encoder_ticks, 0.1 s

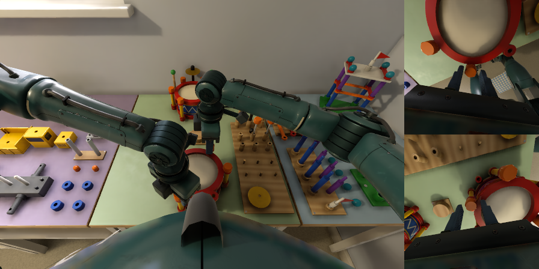R joints 68 15 -76 87 68 -96 157, 464 -22 111, 0 0 -100, -100 -1 0, 40. L joints 94 25 -111 126 81 -73 -117, 299 60 111, 0 0 -100, -63 -78 0, 36. Torso joints 375. Base. Head 0 48. Camera 108 0 553, 67 0 -74, 0 -100 0
2823,2221,1183,3037,2826,951,3836,40,3112,2332,785,3483,2967,1223,720,36,375,0,0,2048,2048,2594

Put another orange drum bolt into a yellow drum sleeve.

2845,2234,1196,3044,2847,933,3772,40,3139,2362,810,3503,3005,1203,756,36,375,0,0,2048,2048,2594
